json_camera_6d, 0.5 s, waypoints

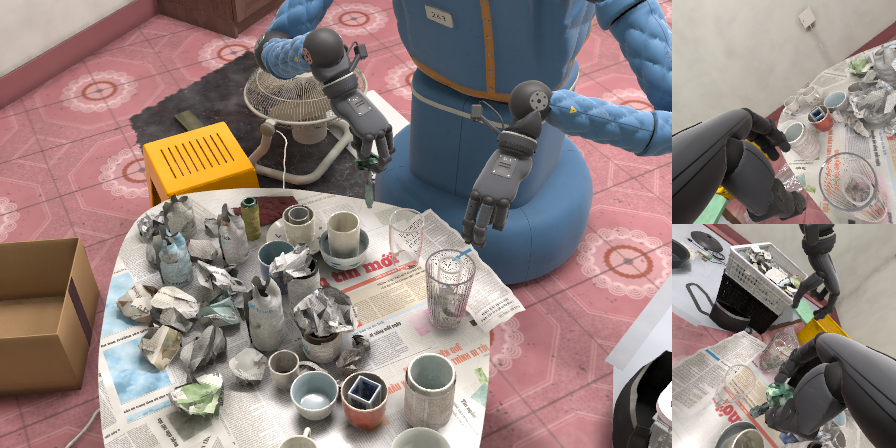R 65 -123 1458, 2 73 68, 67 49 -55, 29, tips 17 22 124, 25 67 125, 6 69 125, -14 43 57. L 247 5 1326, -4 81 59, 48 -50 72, 52, tips 16 -13 124, 27 -81 125, 6 -81 125, -13 -40 67. Camera 1160, -3 -73 -68
{"right": {"position": [0.065, -0.123, 1.458], "rotation": [0.738, -0.472, 0.483, 0.675, 0.489, -0.553], "gripper": 0.029, "thumb": [0.017, 0.022, 0.124], "index": [0.025, 0.067, 0.125], "middle": [0.006, 0.069, 0.125], "ring": [-0.014, 0.043, 0.057]}, "left": {"position": [0.247, 0.005, 1.326], "rotation": [-0.877, -0.307, 0.369, 0.479, -0.500, 0.722], "gripper": 0.052, "thumb": [0.016, -0.013, 0.124], "index": [0.027, -0.081, 0.125], "middle": [0.006, -0.081, 0.125], "ring": [-0.013, -0.040, 0.067]}}

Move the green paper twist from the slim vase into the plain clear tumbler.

{"right": {"position": [0.137, -0.104, 1.448], "rotation": [0.742, -0.473, 0.475, 0.670, 0.488, -0.560], "gripper": 0.014, "thumb": [0.017, 0.033, 0.122], "index": [0.025, 0.063, 0.124], "middle": [0.006, 0.063, 0.123], "ring": [-0.013, 0.042, 0.057]}, "left": {"position": [0.247, 0.005, 1.326], "rotation": [-0.877, -0.307, 0.369, 0.479, -0.500, 0.722], "gripper": 0.052, "thumb": [0.016, -0.013, 0.124], "index": [0.026, -0.081, 0.125], "middle": [0.006, -0.081, 0.125], "ring": [-0.013, -0.040, 0.067]}}
